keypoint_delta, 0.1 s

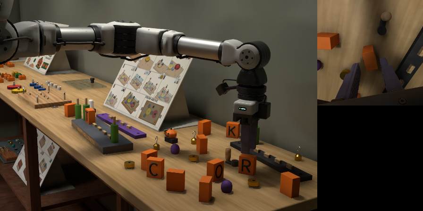R 222 364 1098, 0 100 0, 50 0 87, 35. Base. Camera 434, 0 23 97, 100 0 0

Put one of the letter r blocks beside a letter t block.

R500529500500500500500500500 B500500500
